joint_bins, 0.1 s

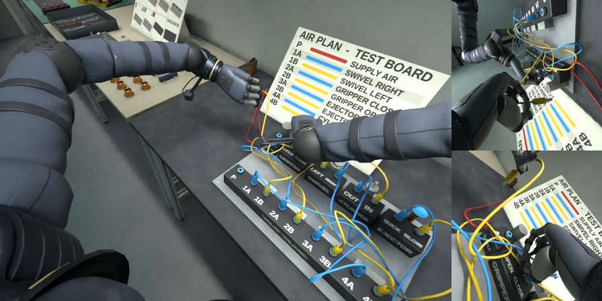R joints 108 2 -132 94 37 -54 106, 615 41 58, 35 -8 -93, 90 31 31, 0, tips 18 38 106, 21 51 109, 6 43 72, -10 40 64, -21 39 57. L joints 97 47 -115 71 -3 59 9, 643 177 152, 65 -61 -45, 68 73 -1, 0, tips 16 -38 107, 19 -50 108, 7 -45 63, -10 -43 55, -22 -42 50. Torso joints 681. Base. Head 26 49. Camera 121 35 528, 59 29 -75, 44 -90 0

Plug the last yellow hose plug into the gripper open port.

128 130 135 127 133 123 121 0 128 126 129 127 130 129 128 128 127 128 128 127 128 128 128 128 128 128 128 128 128 128 0 128 128 128 128 128 128 128 128 128 128 128 128 128 128 128 128 128 128 128 128 128
